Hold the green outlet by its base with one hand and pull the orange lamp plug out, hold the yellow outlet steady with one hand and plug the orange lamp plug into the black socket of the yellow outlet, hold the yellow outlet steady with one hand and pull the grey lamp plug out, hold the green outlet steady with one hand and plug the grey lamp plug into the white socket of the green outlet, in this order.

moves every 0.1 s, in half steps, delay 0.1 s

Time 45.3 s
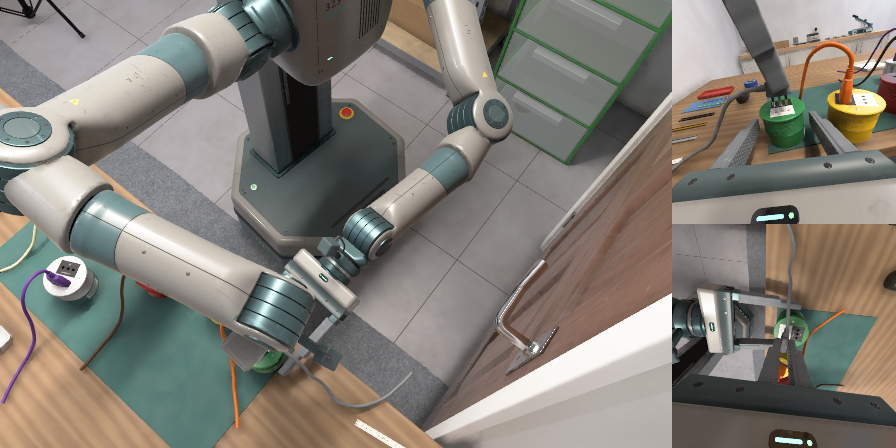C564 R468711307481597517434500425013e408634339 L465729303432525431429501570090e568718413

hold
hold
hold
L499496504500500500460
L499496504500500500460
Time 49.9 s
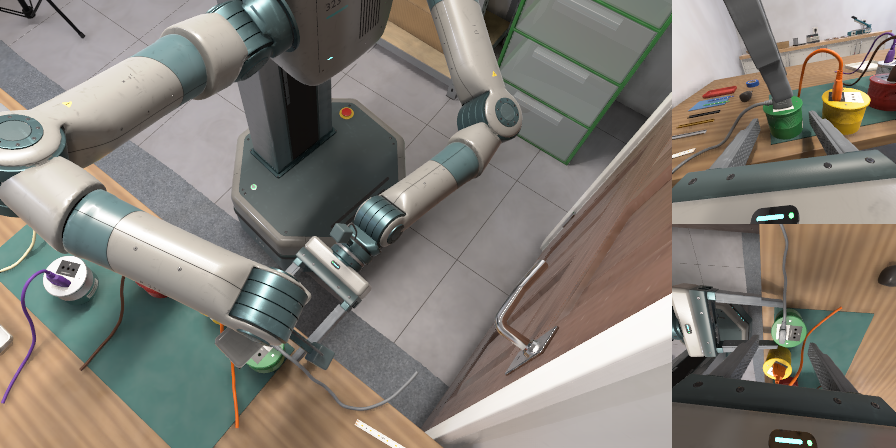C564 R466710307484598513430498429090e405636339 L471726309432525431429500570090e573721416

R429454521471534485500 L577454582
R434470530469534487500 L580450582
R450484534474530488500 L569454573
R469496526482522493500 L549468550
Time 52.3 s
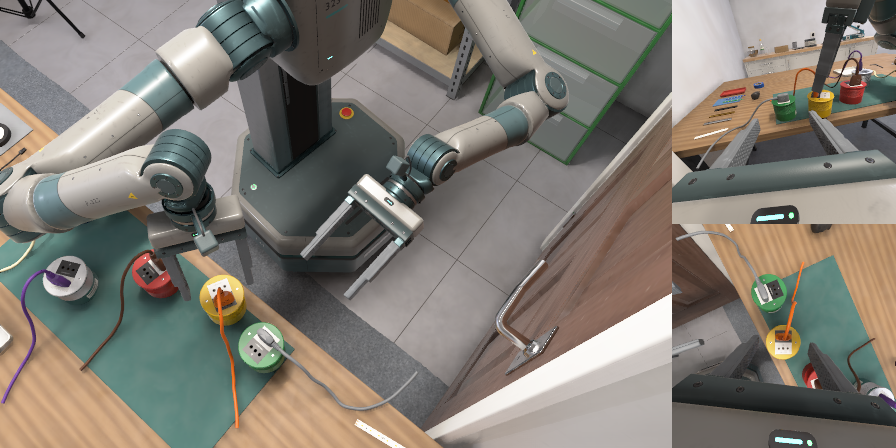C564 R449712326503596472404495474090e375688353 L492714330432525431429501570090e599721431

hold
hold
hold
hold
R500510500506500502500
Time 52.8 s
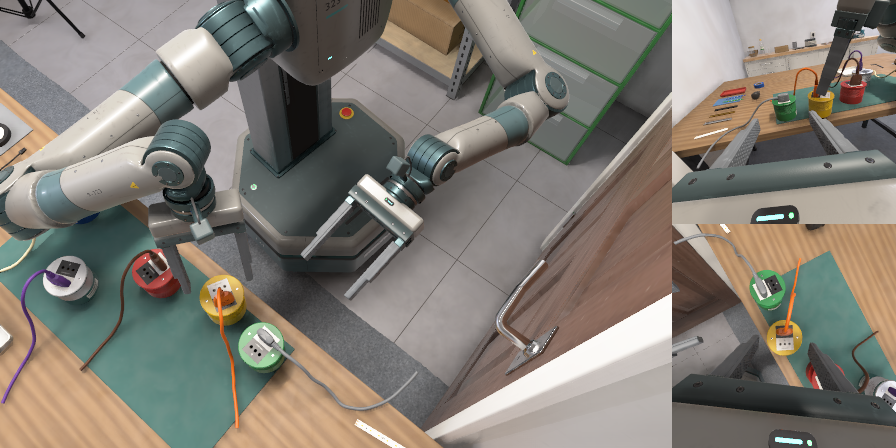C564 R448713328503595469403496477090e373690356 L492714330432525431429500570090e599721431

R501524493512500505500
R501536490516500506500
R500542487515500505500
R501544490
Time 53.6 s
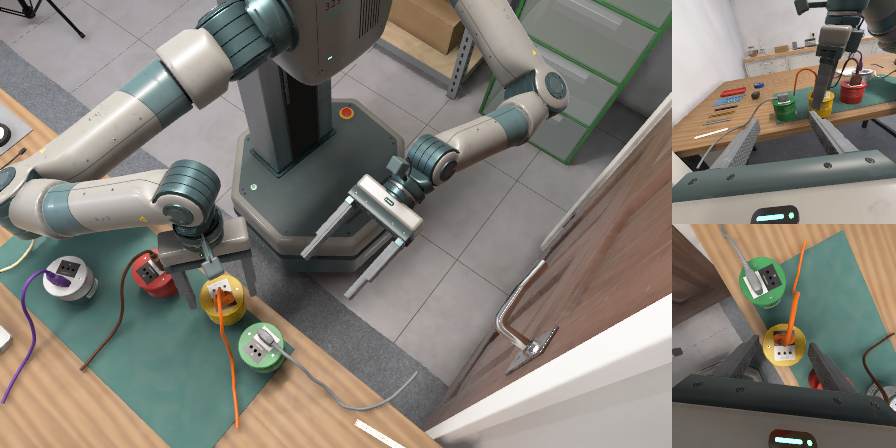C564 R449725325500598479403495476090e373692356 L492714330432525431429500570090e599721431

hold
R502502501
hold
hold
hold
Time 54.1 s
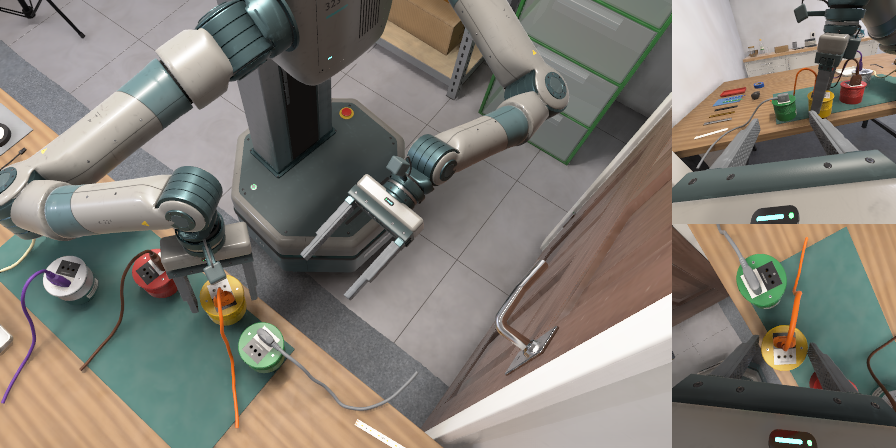C564 R449727324500598478403495476090e372693357 L492714330432525431429500570090e599721431

hold
R500498503 L500494503
Re499490502 L500486503e498488499
R500500503e496484505 L500476503e498478499
Re495478509 L499468504e498468499
Re494476510 L499462504e498462499
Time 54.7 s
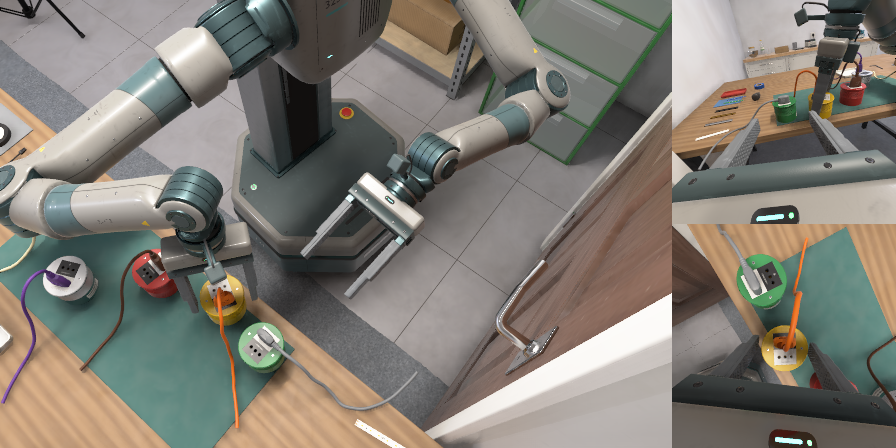C564 R449727324500598478403495476090e372692357 L492711330432525431429500570090e599720430

R500498503500500500500e495472512 L500456503e498456499
Re494468513 L500450503e498450499
Re494464513 L500446503e498446499
Re493464515 L500446503e498446499
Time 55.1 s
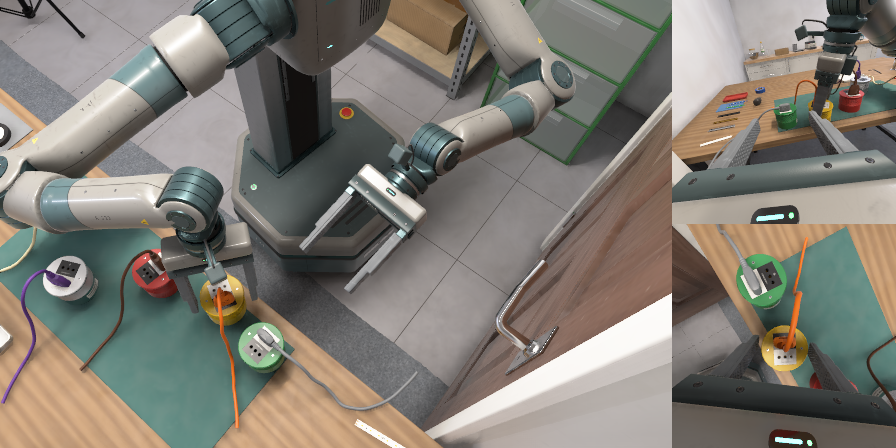C564 R449727324500598478403495476090e371687359 L492704330432525431429500570090e600713430

Re493462515 L500446503e498448499
Re494464513 L500450503e498450499
Re495466512 L500454503e498454499
R500496503e496470507 L500460503e498460499
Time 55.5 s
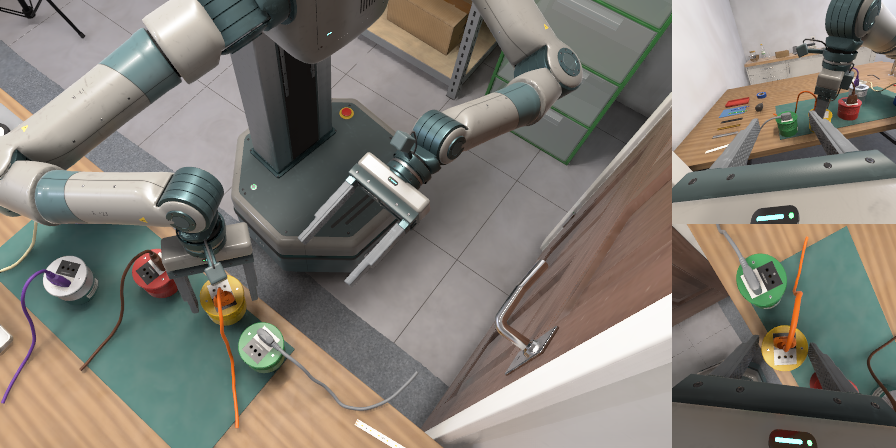C564 R449727324500598478403495476090e370681362 L492696330432525431429500570090e600705431

Re498476506 L500468503e498470499
L500478503e498478499
L499486502
hold
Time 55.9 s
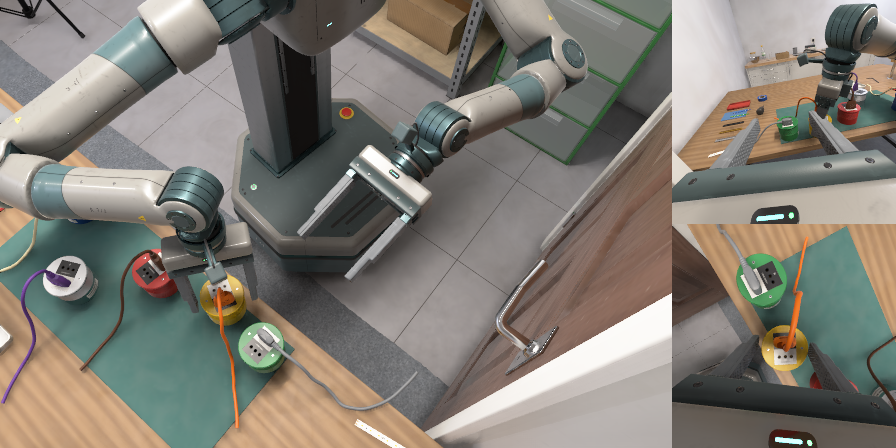C564 R449727325500598478403495476090e369677363 L492692330432525431429500570090e600699431

hold
L500496503
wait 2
R500496503500500500460
R499496502500500500460
R499496502500500500460
hold
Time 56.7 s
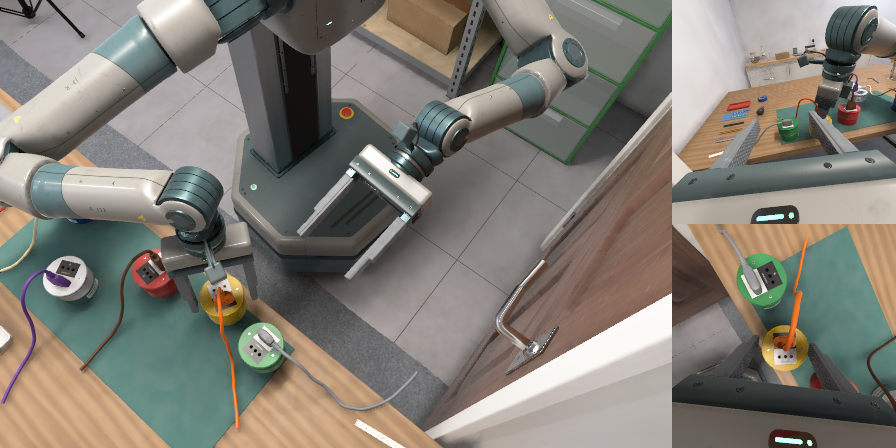C564 R449727325500598478403495476090e369677363 L492691330432525431429500570090e599699431

R500498503500500500460
R500498503500500500490
R500498503500500500490
R497490497501498498490
R494478489507494495500
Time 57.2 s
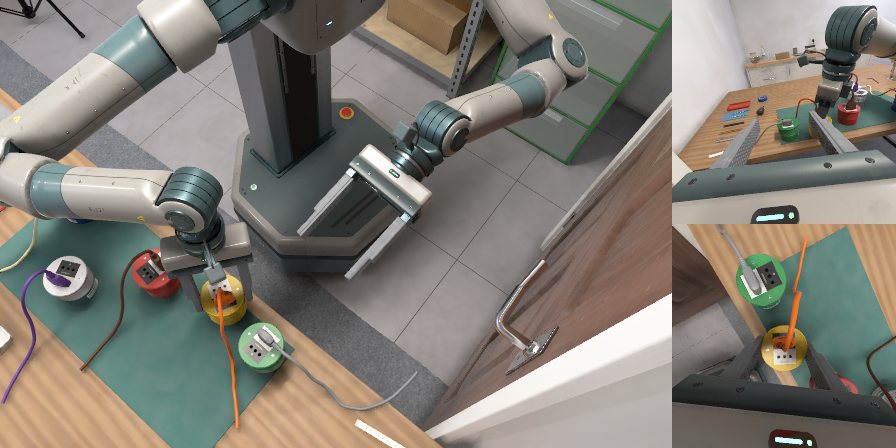C564 R449727324500598479403495476074e369677363 L492691330432525431429500570090e599699431

R484472473508488494500
R473470455508480494500
R462478443505474497500
R455484435501472498500
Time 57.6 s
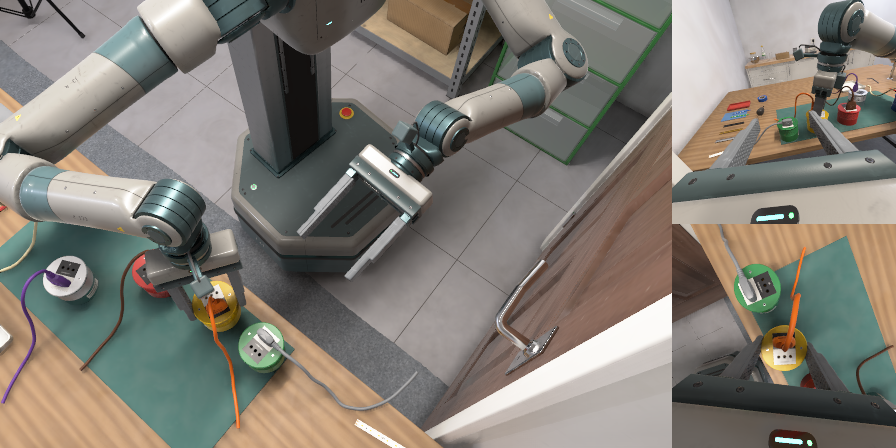C564 R446723319505598483405499469074e368679365 L492691330432525431429500570090e599699431

R452496443500472500500
R453506454499474502500
R457516476499480502500
R464520498499486502500
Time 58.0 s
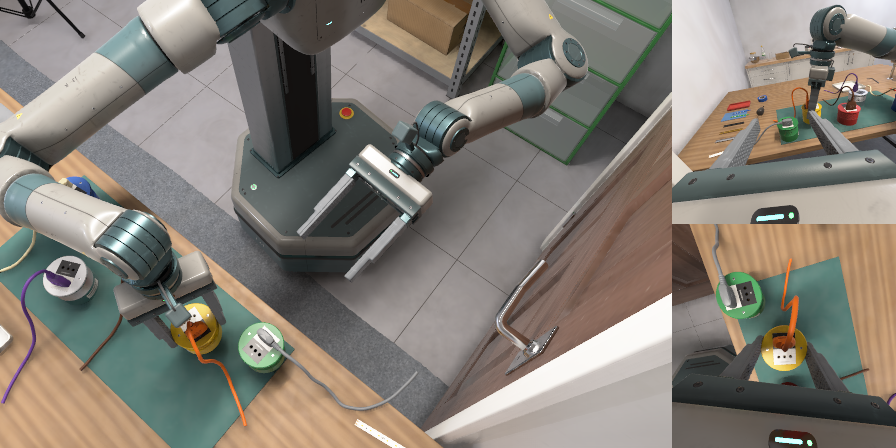C564 R438723310508599485411500454074e367681367 L492691330432525431429500570090e599699431

R473520513
R480516520
R488508516
hold
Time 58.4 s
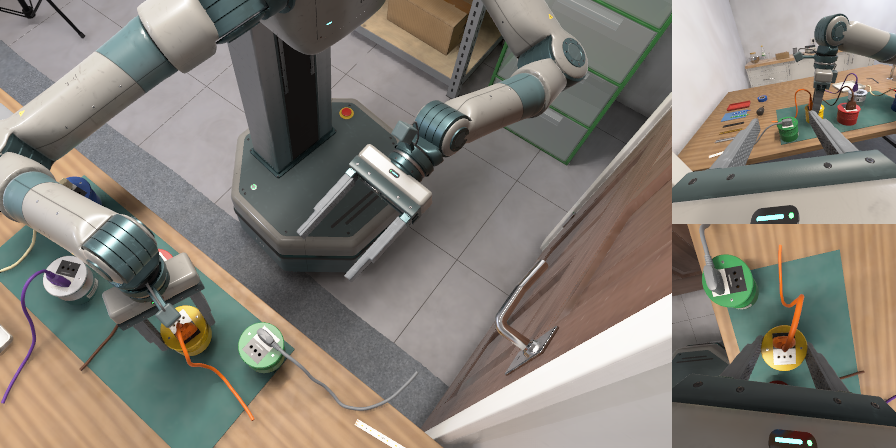C564 R434727311508599485413500450074e366685372 L492691330432525431429500570090e600699431

R498498506
hold
hold
R495496515500492500500
R493494526500484500500
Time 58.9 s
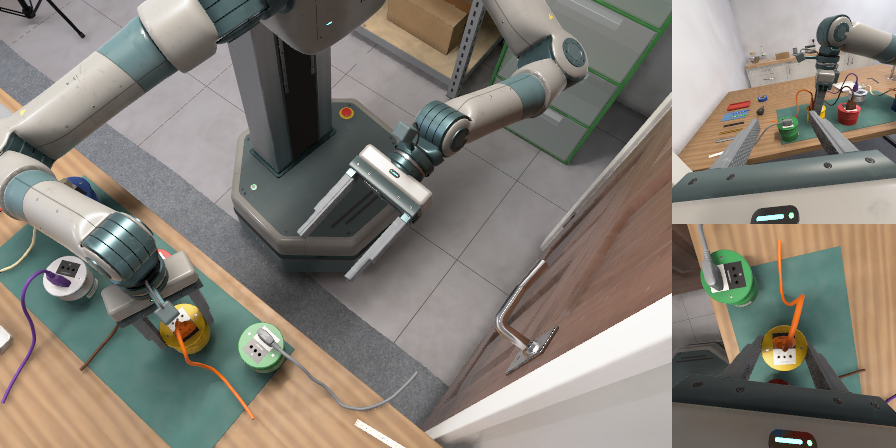C564 R433727312508599485413500450074e365686373 L492691330432525431429500570090e600699431

R491496532500482500500
R492498530500482500500
R495500522
hold
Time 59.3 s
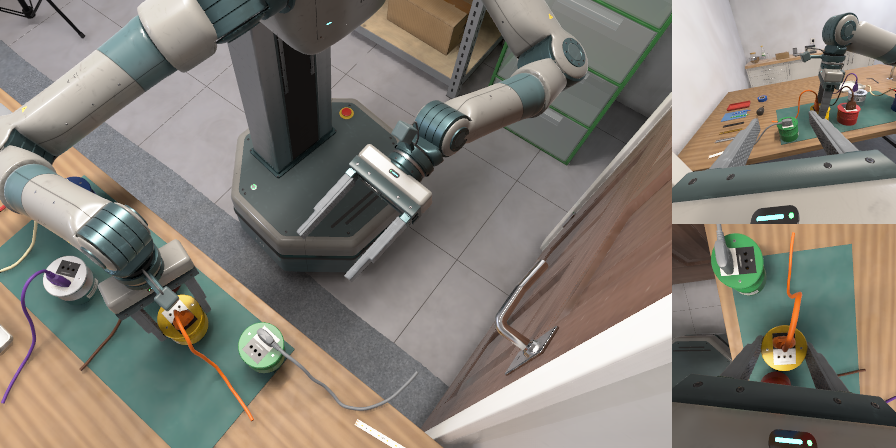C564 R432727316510599486418500442074e364688377 L492691330432525431429500570090e599699431

hold
hold
hold
R500498503500500500516
hold
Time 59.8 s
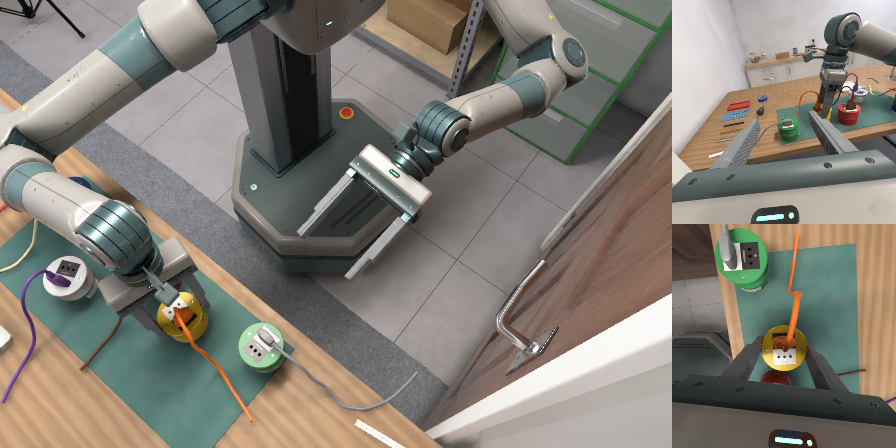C564 R432727317510599486419500441074e364689378 L492691330432525431429500570090e600699431

hold
hold
R499486504
R496464507
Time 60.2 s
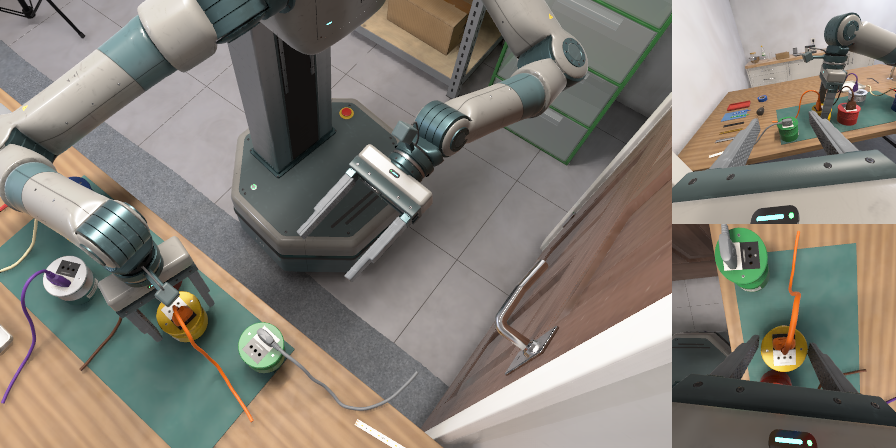C564 R432727317510599486419500441090e364689378 L492691330432525431429500570090e599699431

R494434510e499476486
R492410512e496456480
R488390511e497444473
R488376508e502444464
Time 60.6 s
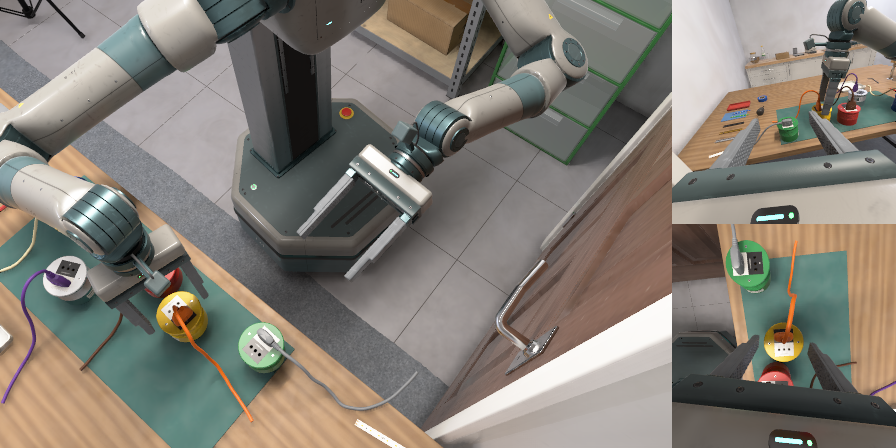C564 R431717318510598486419500441090e363686376 L492691330432525431429500570090e599699431

R489372504
R489380501
R492408501e510454467
R493444502e506466481
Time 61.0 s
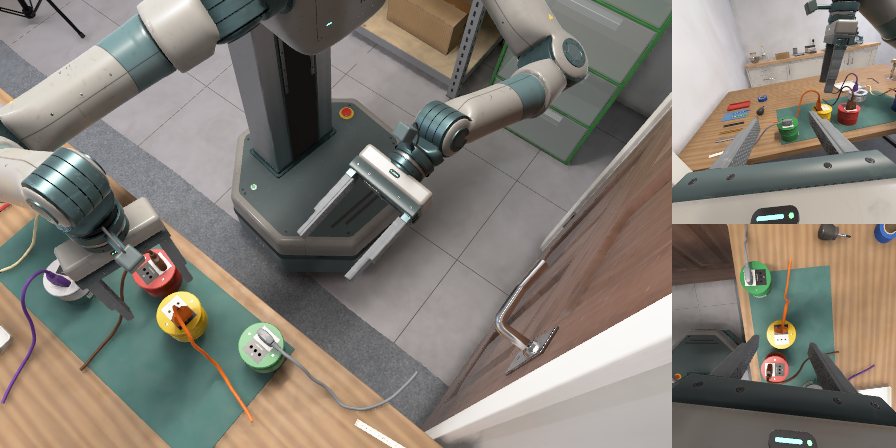C564 R429697318510598486419500441090e364678370 L492691330432525431429500570090e600699430

Re500478494
hold
hold
hold
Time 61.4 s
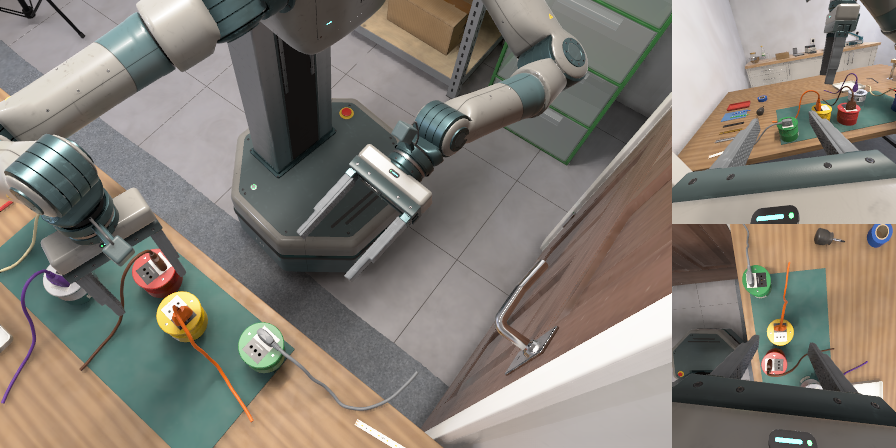C564 R428693318510599486419500441090e365674368 L492691330432525431429500570090e599699431

hold
hold
hold
hold
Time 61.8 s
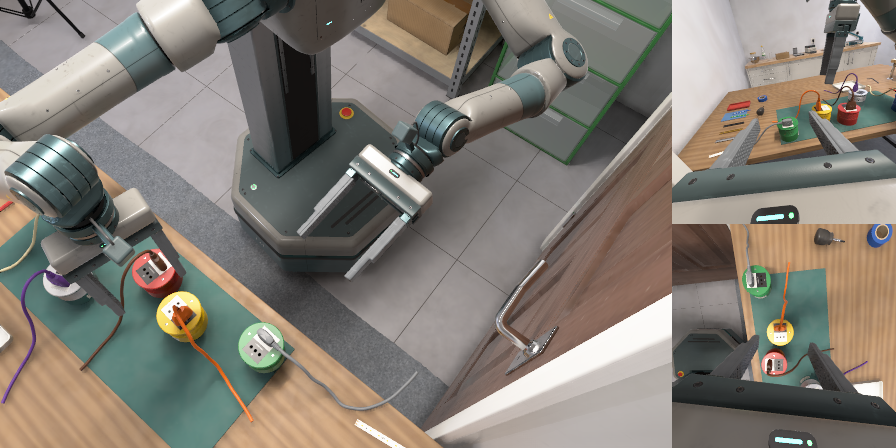C564 R428693318510599486419500441090e365674368 L492691330432525431429500570090e599699431

hold
hold
hold
hold
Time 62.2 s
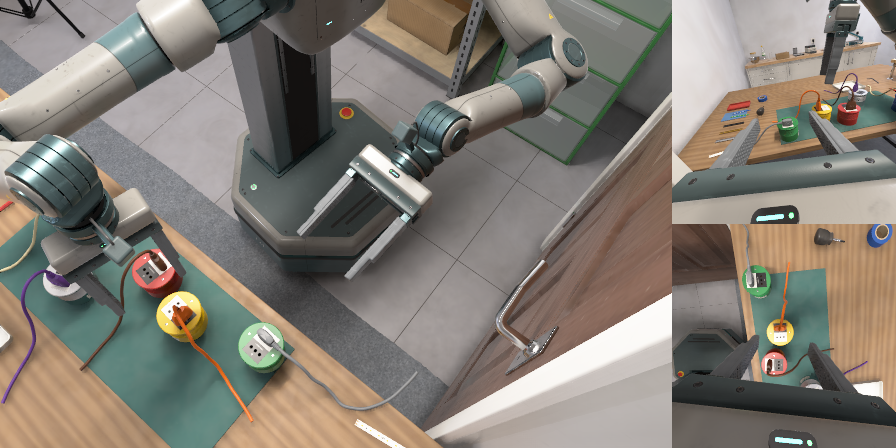C564 R428693318510599486419500441090e365674368 L492691330432525431429500570090e599699431

done
